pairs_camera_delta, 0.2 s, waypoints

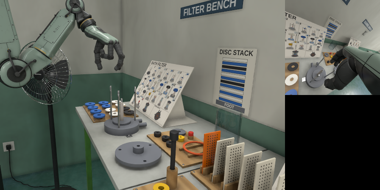R -140 -121 896, 2 97 23, 95 5 -31, 62, tips 20 15 149, 31 97 150, 8 96 150, -13 48 80. Base. Camera 353, 1 -97 -23

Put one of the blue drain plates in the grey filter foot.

position x=-16 y=+2 z=+24 rotation rx=+0.7 ry=+0.1 rz=-0.2 grip=-1 thumb thumb_x=+0 thumb_y=+0 thumb_z=+0 index index_x=+0 index_y=+0 index_z=+0 middle middle_x=+0 middle_y=+0 middle_z=+0 ring ring_x=+1 ring_y=+0 ring_z=+0 | base forward=+0 left=+0 turn_left=+0.0
